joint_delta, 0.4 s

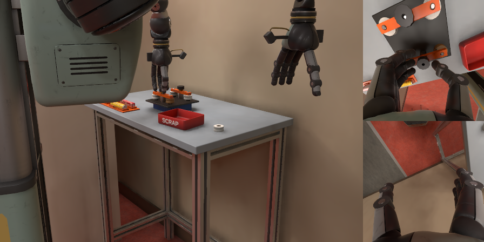R joints 118 -6 -117 72 -70 36 78, 563 61 183, 0 0 -100, 0 100 0, 126, tips 0 -75 145, 23 74 147, 0 74 147, -23 74 147. L joints -16 137 -38 112 -22 25 -154, 340 588 92, 0 -1 -100, -4 -100 1, 34, tips 0 26 145, 23 -24 146, 0 -25 147, -23 -24 146. Torso joints 728. Base. Camera 24 -720 353, 27 92 -28, 96 -29 -1

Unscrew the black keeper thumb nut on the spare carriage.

L499500501498500504494495t500497500i500503500m500504500r500503500 B500500500
